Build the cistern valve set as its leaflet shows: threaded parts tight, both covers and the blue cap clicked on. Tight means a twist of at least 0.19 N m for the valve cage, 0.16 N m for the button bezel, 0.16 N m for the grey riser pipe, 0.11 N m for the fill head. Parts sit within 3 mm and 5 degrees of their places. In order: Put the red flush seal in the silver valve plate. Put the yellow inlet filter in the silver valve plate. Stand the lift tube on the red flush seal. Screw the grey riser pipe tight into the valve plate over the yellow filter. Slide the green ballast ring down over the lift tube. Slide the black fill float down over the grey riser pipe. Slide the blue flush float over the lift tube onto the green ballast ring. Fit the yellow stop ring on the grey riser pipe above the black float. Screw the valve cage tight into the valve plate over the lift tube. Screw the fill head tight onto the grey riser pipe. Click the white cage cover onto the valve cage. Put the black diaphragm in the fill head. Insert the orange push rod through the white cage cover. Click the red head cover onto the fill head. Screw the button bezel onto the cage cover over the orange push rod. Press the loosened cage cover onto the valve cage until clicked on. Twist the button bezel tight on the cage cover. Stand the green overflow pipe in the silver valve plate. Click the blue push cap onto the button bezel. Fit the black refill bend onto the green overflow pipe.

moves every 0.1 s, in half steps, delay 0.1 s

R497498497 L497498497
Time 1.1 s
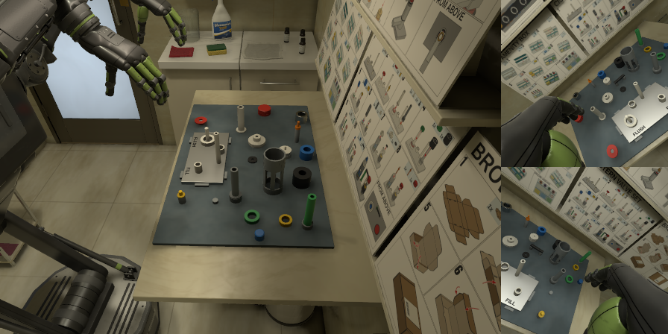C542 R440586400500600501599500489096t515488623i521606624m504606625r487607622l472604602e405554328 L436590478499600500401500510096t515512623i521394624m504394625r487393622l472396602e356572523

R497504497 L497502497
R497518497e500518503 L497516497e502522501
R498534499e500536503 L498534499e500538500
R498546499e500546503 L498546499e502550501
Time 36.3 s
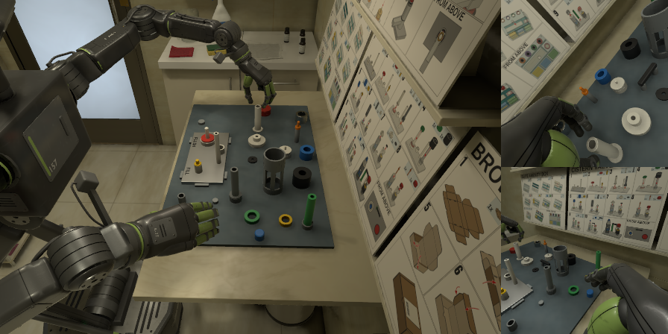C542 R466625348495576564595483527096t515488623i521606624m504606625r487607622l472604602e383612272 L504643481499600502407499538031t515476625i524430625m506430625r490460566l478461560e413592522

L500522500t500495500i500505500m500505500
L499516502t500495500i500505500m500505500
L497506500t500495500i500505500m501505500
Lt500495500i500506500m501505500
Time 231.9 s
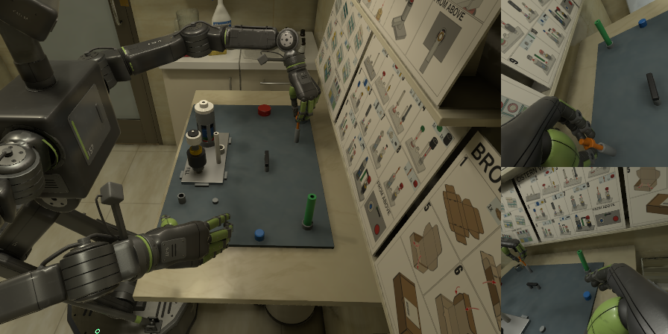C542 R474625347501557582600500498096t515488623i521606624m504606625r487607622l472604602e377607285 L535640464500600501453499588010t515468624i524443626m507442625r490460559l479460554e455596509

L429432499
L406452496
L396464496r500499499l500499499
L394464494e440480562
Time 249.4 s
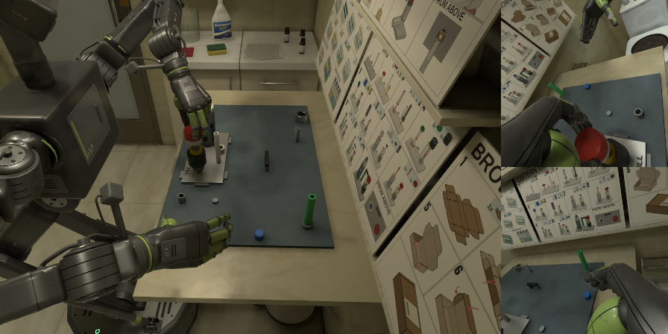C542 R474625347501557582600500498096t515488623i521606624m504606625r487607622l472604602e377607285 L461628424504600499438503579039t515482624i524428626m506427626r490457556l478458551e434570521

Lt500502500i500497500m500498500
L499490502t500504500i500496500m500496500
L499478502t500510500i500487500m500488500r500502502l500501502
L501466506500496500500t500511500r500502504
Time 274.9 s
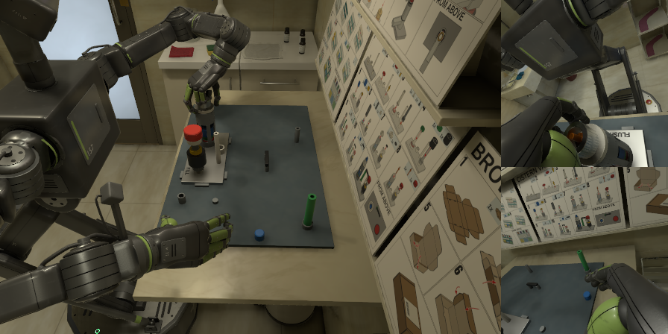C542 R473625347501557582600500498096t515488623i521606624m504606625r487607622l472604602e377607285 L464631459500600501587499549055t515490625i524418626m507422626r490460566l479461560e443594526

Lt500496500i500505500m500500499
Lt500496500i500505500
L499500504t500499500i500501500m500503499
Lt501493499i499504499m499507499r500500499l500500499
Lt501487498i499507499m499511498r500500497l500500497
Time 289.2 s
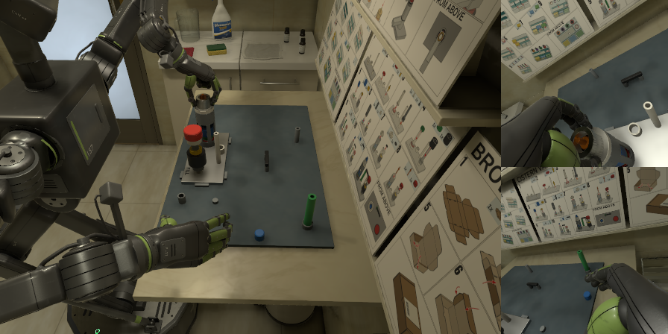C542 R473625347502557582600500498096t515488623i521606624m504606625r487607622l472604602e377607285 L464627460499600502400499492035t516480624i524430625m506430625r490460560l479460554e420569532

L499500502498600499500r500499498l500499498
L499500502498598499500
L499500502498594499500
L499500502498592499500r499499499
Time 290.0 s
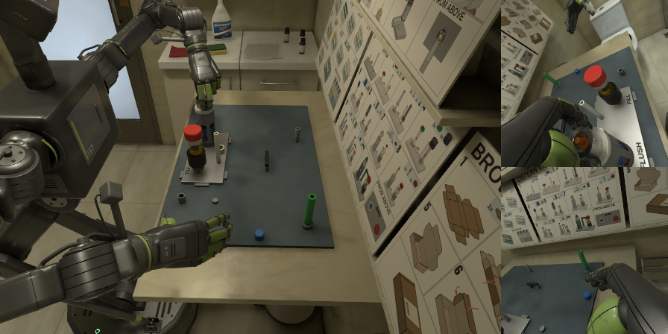C542 R473625347502557582600500498096t515488623i521606624m504606625r487607622l472604602e377608285 L464628460500600502469498595035t515480624i524430625m506429625r490458557l478459552e416592544

L500500500500600500500
L500500500498600499500e567500459
L497500500500600500500
L498500499500574500500
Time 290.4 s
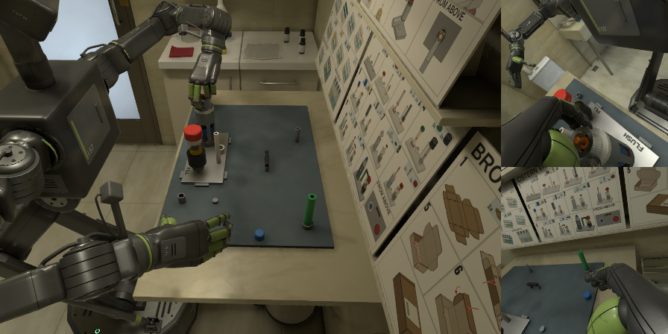C542 R473625347502557582600500498096t515488623i521606624m504606625r487607622l472604602e377607285 L464628460501600501551499586035t516480625i524430625m506429625r490458557l478459552e432593535

L498500499500534500500
hold
hold
L497498503500504500500m500501500r500499500e500490497
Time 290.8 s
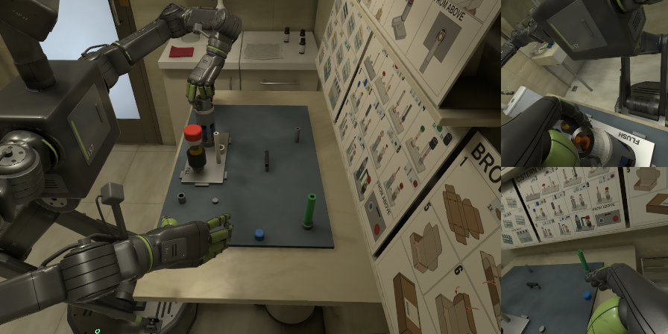C542 R474625347501557582600500498096t515488623i521606624m504606625r487607622l472604602e377607285 L464628459501600500563499577034t516480625i524430625m506431625r490458557l478459552e436594532

L497498503502528501500t499497499i500501500
L495498503503542500500t500501500i500499500m501500500r500501500
L496498502500500500500t500503500i500498500m500498500r500501500
L497498503500446500500t500504500i500496500m500496500
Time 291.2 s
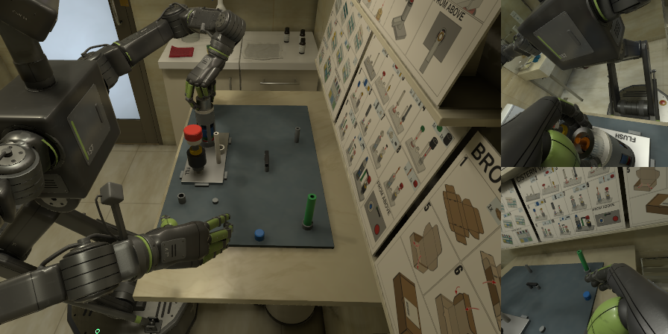C542 R474625347501557582600500498096t515488623i521606624m504606625r487607622l472604602e377607285 L464628459500600501573499569037t516482625i524429625m506430625r490459558l478459552e438593530

L498498506501420498500t500505500i500494500m500492500r500500502l500500502e445500546
L497496503498422499500t500503500i500495500m500494500r500500504l500500503
L497496500498452499500t499500500r500501503l500501503
L500498500i500498500m500499500r500500502
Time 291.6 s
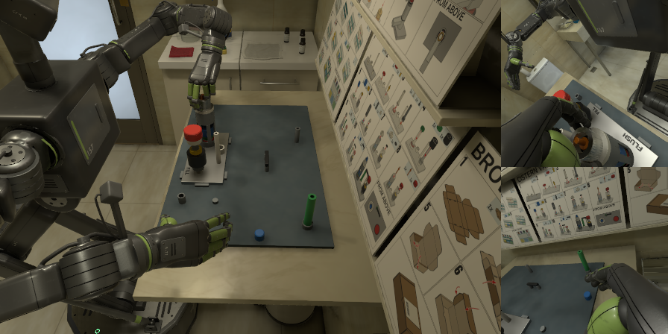C542 R473625347502557582600500498096t515488623i521606624m504606625r487607622l472604602e377607285 L463627460501600501530498595047t516485624i524423625m506423625r490459561l478460555e428593538

L503500500500498500500r500500502l500500502
Lr500500502l500500502
L499500502500496500500t500494500i500504500m500505500r500501505l501501504
L499498502500476500500
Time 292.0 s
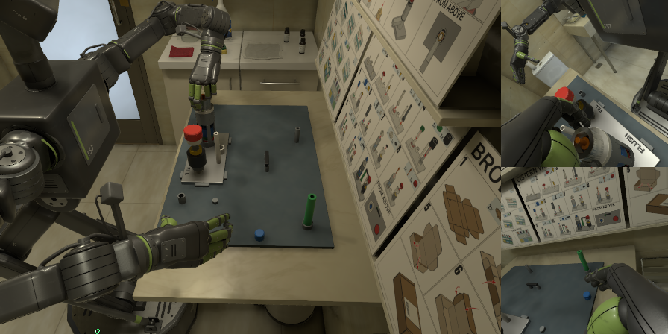C542 R474625347501557582600500498096t515488623i521606624m504606625r487607622l472604602e377607285 L464628459500600502528498596045t515483624i524423625m506423625r490460563l478460558e427594538

L499498502500456500500i500504500m500505500e467494519
L500498500498446499500t500501500i500504500m500505500
L500498500498444499500t500501500i500504500m500505500
L500498500500444500500i500504500m501500500
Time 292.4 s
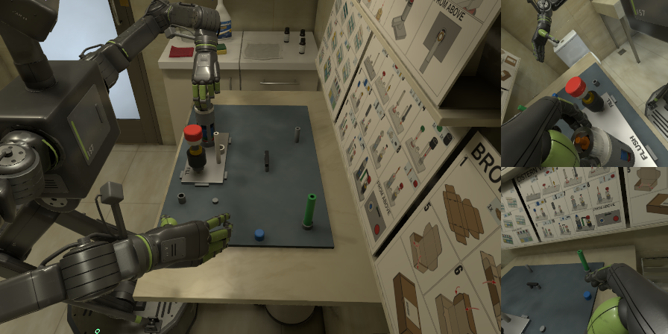C542 R473625347501557582600500498096t515488623i521606624m504606625r487607622l472604602e377608285 L464628459501600502491498600037t514481625i524429625m506429625r490460566l479461560e420593542

L500498500500452500500i500504500m500498500
L499500502500494500500i500504500
L499500502500538500500t501497500i499500500m500501500
L502500501500560500500t501492499i499501500m500504499r500499499l500500499e531496484
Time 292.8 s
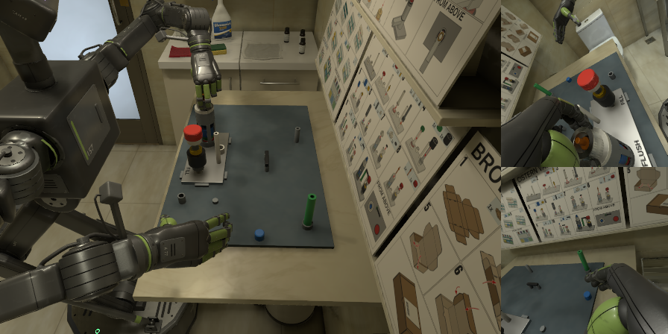C542 R473625347502557582600500498096t515488623i521606624m504606625r487607622l472604602e377608285 L464628459500600502485498599037t514482625i524431625m506428625r490460566l479461560e420593543

L500500500500560500500t501492499i499502499m500505499r500500497l501500497
L499500502500536500500i500504499
L499500502500512500500t499493499i500506499m500504499r500500497
Lt497492498r500500497l500500497
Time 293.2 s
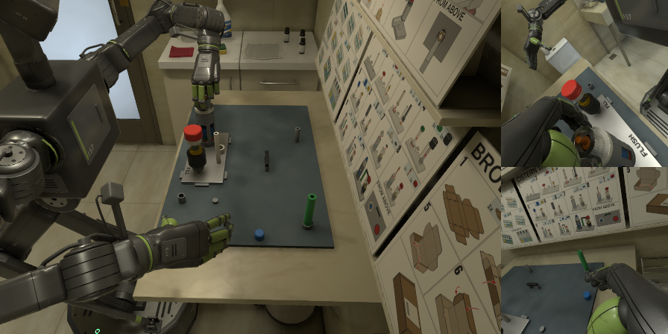C542 R474625347501557582600500498096t515488623i521606624m504606625r487607622l472604602e377607285 L464628459501600502513498599035t517480625i524430625m506430625r490460563l479461557e424593540

L496498502t497491498m500504499r500500497
L497498503499504502500t497489498i500507499r500500497
L499498502500516500500t497488498m500505499r500500497l501499498
L499500502500528500500l501499498
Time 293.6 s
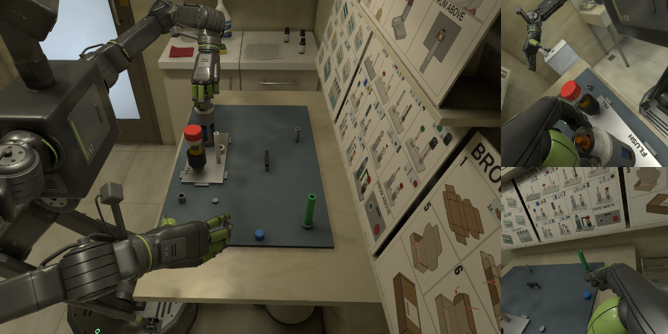C542 R473625347501557582600500498096t515488623i521606624m504606625r487607622l472604602e377607285 L464628459501600502518498598034t516479624i524430626m506430625r490460560l479461554e425593540

L499500502500522500500r500499497l500499498
Li499508498l500499498
Lt496488498
Lr500499499l500499499
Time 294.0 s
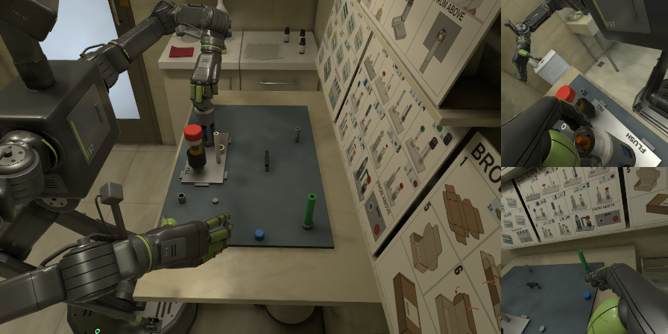C542 R473625347501557582600500498096t515488623i521606624m504606625r487607622l472604602e377607285 L464628459501600501527499596034t517479624i524430626m506431625r490459557l479459552e427593538

L499498502500504500500
L499498502500516500500
L499500502500528500500t495488497i500507498r499499499
L499500502500522500500
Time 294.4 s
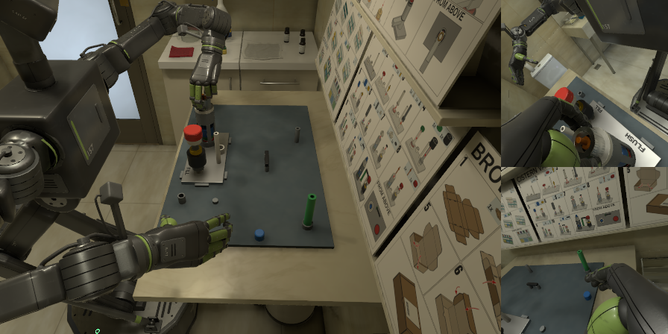C542 R473625347502557582600500498096t515488623i521606624m504606625r487607622l472604602e377607285 L464628459501600501537498593034t517479625i524430625m506431625r490459557l478459551e430593537

hold
hold
L499498502500500500500t495491498i500505499m500503499r500499500
L499498502500498500500t499497500i500502500m500501500
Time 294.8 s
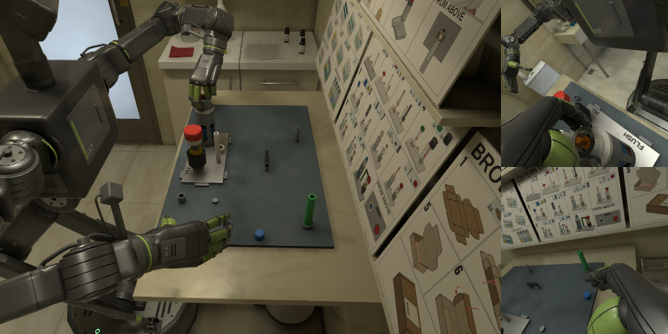C542 R473625347501557582600500498096t515488623i521606624m504606625r487607622l472604602e377607285 L464628459501600501540499592034t516480624i524430625m506431625r490458556l478459551e430593536

L499498502500500500500t500501500i500499500m500499500r500501500
L499494502t501503500i500497500m500497500r500501500
L499484502500504500500t500505500i500495500m500495500
L499470502t499508500i500491500m500489500r500500503l500500503e501486496
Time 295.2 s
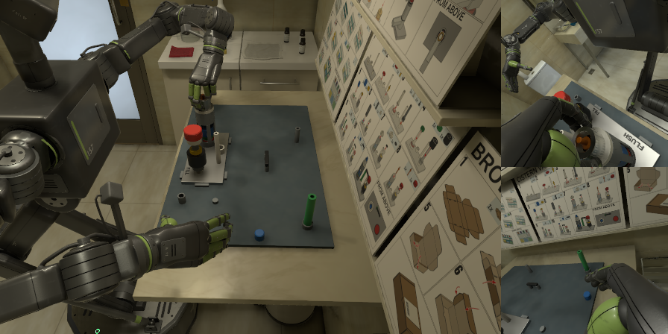C542 R473625347501557582600500498096t515488623i521606624m504606625r487607622l472604602e377607285 L464626459501600501540499592040t517483624i524427625m506428625r490459556l478459551e431593536

L499454502t499505500m500491500r500501504l500501503e501478493
L499446502t499502500m500495500r500501507l500501505e502478491
L499454502l501501504e501480493
L497468500r500500504l500500503
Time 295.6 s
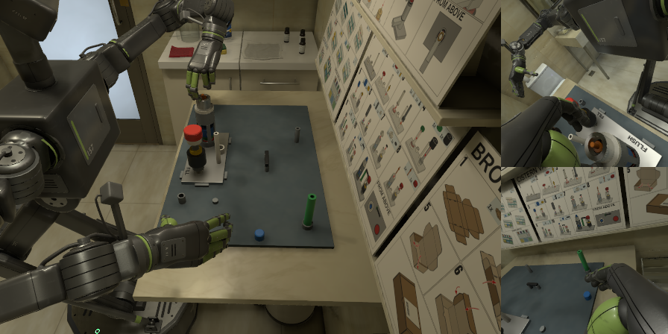C542 R473625347501557582600500498096t515488623i521606624m504606625r487607622l472604602e377607285 L464616459501600501541499591053t515487624i524420625m506420626r490460563l478460556e431588534

L499484502r500500502
Lr500500502l500500502
hold
hold
Ll501501501 B500496500
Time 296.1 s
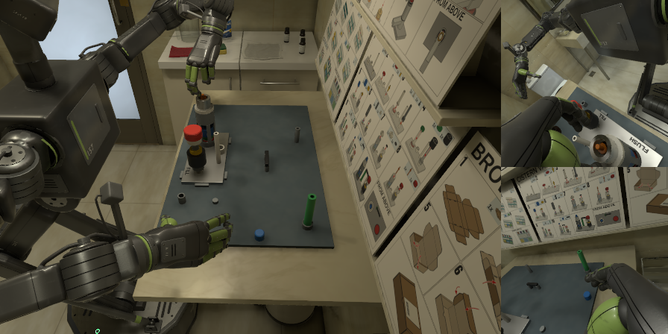C542 R473625347501557582600500498096t515488623i521606624m504606625r487607622l472604602e377607285 L464615459501600501541498591052t515487624i524420625m506420626r490460566l478460559e431587534

B500485500
B500472500
B501465500
B501469500
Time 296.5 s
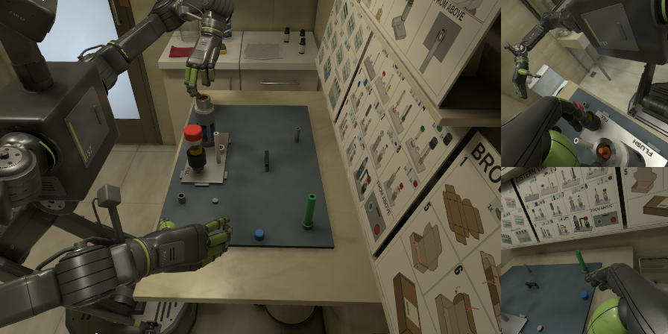C542 R473625340501558582600500498096t515488623i521606624m504606625r487607622l472604602e377607275 L464615452500600501540499591052t515487624i524420625m506420626r490460566l479461560e431587524

B500482500
L499500514
hold
hold
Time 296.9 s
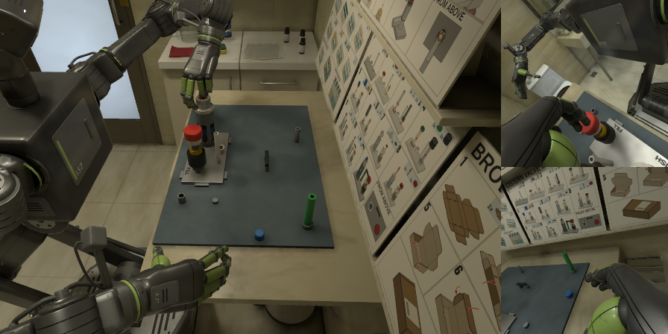C542 R473625331502557582600500498096t515488623i521606624m504606625r487607622l472604602e377607270 L464615444501600502541498591052t515487624i524419625m506420626r490460566l479461560e430588520

hold
hold
hold
hold
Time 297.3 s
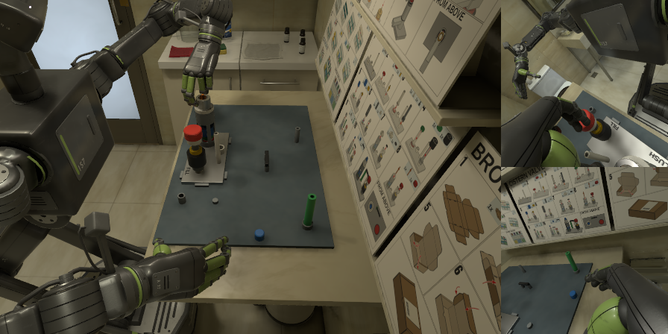C542 R473625332501557582600500498096t515488623i521606624m504606625r487607622l472604602e377607270 L464615445500600502541498591052t515487624i524419625m506420626r490460566l479461560e431587519

hold
L509502495500494500500t500498500i500503500m501503500
L523504480500486500500t500495500i500505500m501505500
L537508463500478500500m500505500
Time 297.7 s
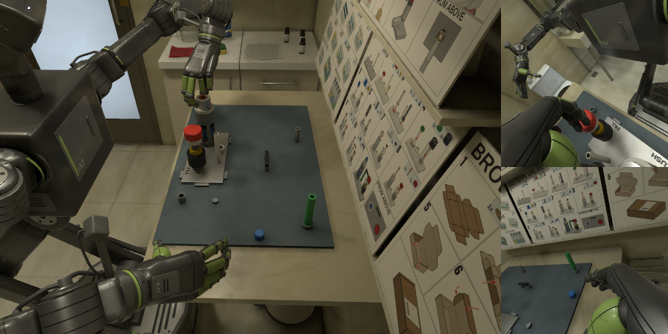C542 R473625333501557582600500498096t515488623i521606624m504606625r487607622l472604602e377607270 L466615443500600502538498593050t515486625i524421625m506421626r490460566l479461560e432587518

L550512451500470500500t500495500i500504500
L560514445498466499500t500496499m500502499
L562514442498464499500t500498500m500501500e530484463
L562514442498464499500e528478459
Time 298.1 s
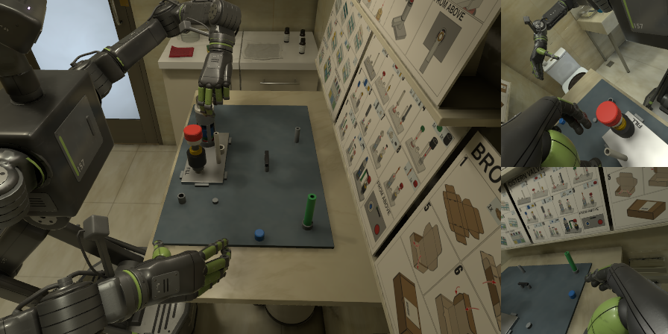C542 R473625332501557582600500498096t515488623i521606624m504606625r487607622l472604602e377607270 L477618432500600502516499599040t516480624i524425625m506426625r490460566l479461560e439585511

L562512442498464499500
L563512441500462497500
L563512441500462497500
L562512442498464499500
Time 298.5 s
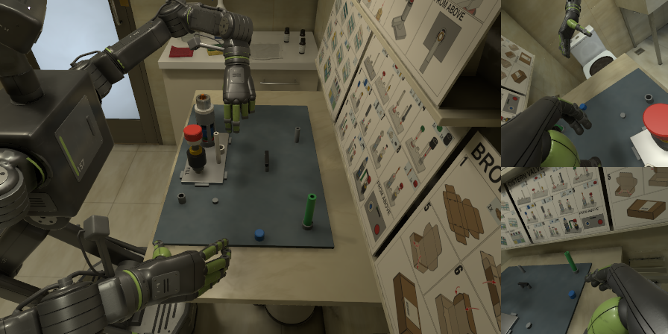C542 R473625332501557582600500498096t515488623i521606624m504606625r487607622l472604602e377607270 L491621419500600502488498599040t515480624i524426625m506426625r490460566l479461560e446581500

L562514442498464499500
L562514442500462497500e524480435
L562512442500462497500e522478428
L562512442500464497500e522486425
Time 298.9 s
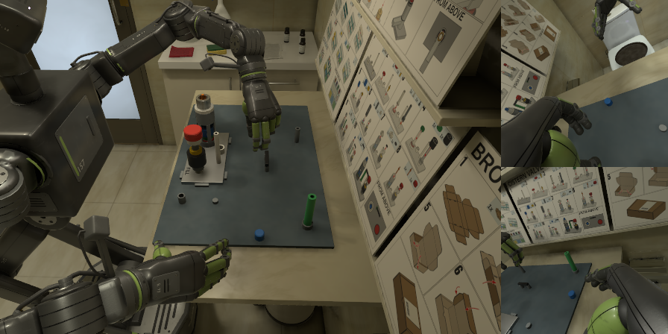C542 R474625332501557582600500498096t515488623i521606624m504606625r487607622l472604602e377607270 L505625405499600502461498592040t515480624i524426625m506426625r490460566l479461560e452578485

L562512442500464497500e521492419
L563512441498462499500e519496413
L563512441498462499500
L562514442500464497500
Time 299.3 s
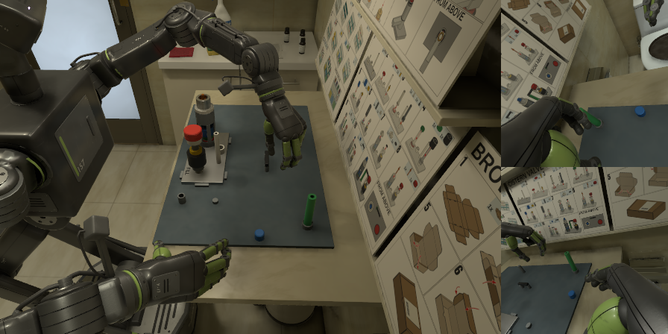C542 R474625332501557582600500498096t515488623i521606624m504606625r487607622l472604602e377607270 L519628392499600501438498578040t515480624i524426625m506426625r490460566l479461560e457578467

L561514444500464497500
L553514450500468497500
L543516460500472497500e507542415
L525520479501480498500e506540448
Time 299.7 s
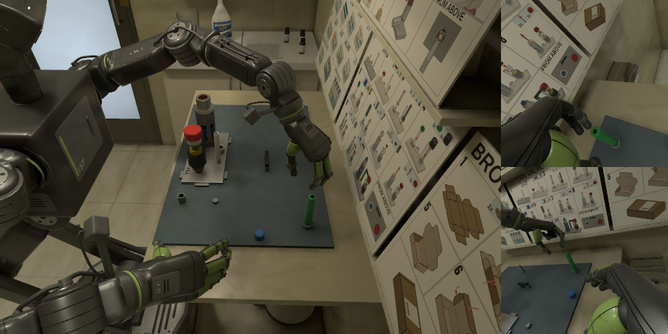C542 R474625332501557582600500498096t515488623i521606624m504606625r487607622l472604602e377607270 L532632380499600501420499560040t515480624i524426625m506426625r490460566l479461560e459585446

L508522493501486498500e505526478
L502510501e502510494
L499502502498498499500e501504496
hold
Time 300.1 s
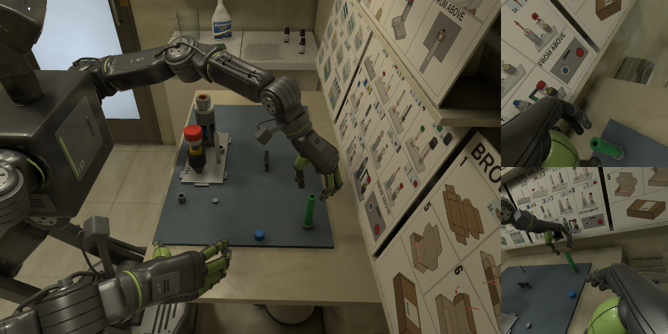C542 R474625332501557582600500498096t515488623i521606624m504606625r487607622l472604602e377607270 L534636377500600502415499553040t515480624i524426625m506426625r490460566l479461560e459588444

hold
hold
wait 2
L495496503
hold
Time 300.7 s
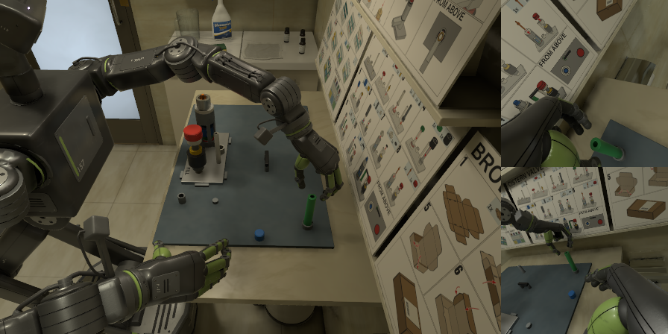C542 R473625332501557582600500498096t515488623i521606624m504606625r487607622l472604602e377607270 L534636377500600501415499553040t515480624i524426625m506426625r490460566l479461560e459588445

hold
L497498503
hold
L497502503t500495500i500505500m500505500
L497510500
L497520497i500505500m500505500
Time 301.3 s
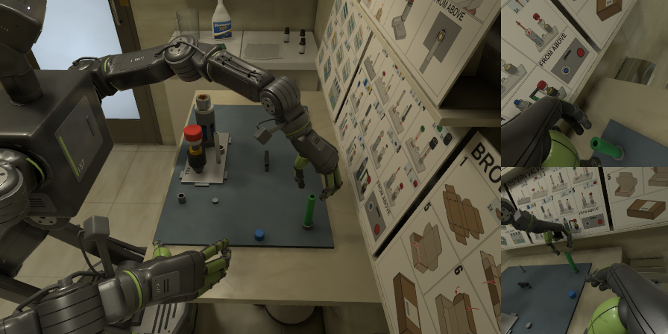C542 R473625332501557582600500498096t515488623i521606624m504606625r487607622l472604602e377607270 L534636378500600501415499553035t516478625i524428625m506428626r490460566l479461560e459588445

L497526497t499495500i500505500m500506500e507528501
L497524500i500505500m500505500e509532505
L497518503t500495500i500505500m500506500
L497510503t500495500i499506500m500506500
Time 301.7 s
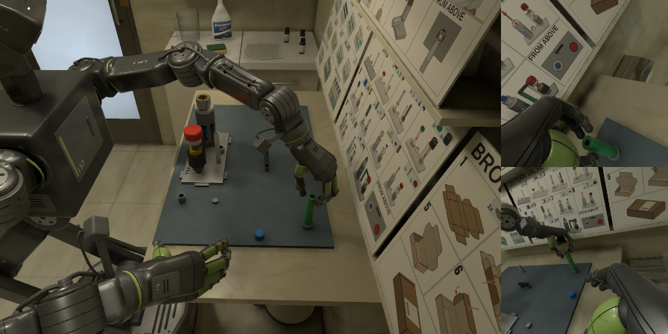C542 R474625332501557582600500498096t515488623i521606624m504606625r487607622l472604602e377607270 L534642377500600501415499553023t515473625i524434625m506435626r490460566l479461560e461593446

Lt500495500i500505500m500506500
Lt500495500i500506500m500506500
Lt500497500i500506500m500506500
Lt500497499i499502499m500502499
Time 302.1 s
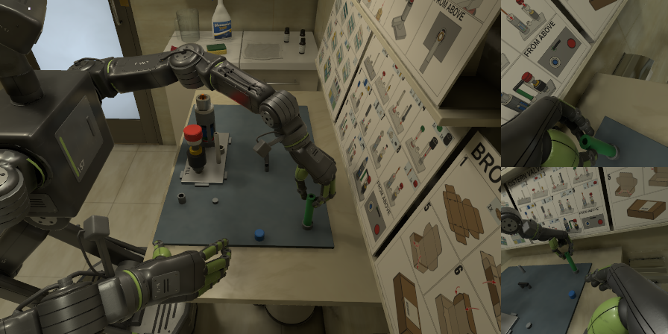C542 R473625332501557582600500498096t515488623i521606624m504606625r487607622l472604602e377607270 L534643377500600501415499553013t515469625i524440626m506441626r490460566l479461560e461593446

Lt501491497i499503498m500503498r500500499l500500499
Lt502484495i499504498m500504497r500500497l500500497
Lt502484495i499506498m500506497l501500497
Li498508498m500507497r500500497
